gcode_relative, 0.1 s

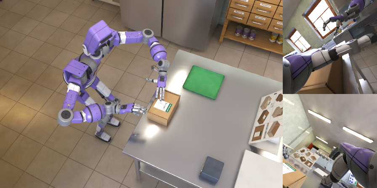R 542 -213 192, 84 21 -50, 49 12 86, 70, tips 15 4 125, 21 89 126, 4 89 126, -13 89 122. L 560 46 75, 12 -34 -93, -30 88 -37, 96, tips 122 -1 32, 29 -147 92, -1 -148 107, -16 -141 100. Base. Camera 986 -1029 1753, -27 50 -82, 90 43 -3

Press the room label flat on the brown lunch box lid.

T1 G91 G1 X0.0 Y0.0 Z0.0 A0.0 B0.0 C0.0 S69.6
T2 G91 G1 X-3.0 Y20.5 Z6.5
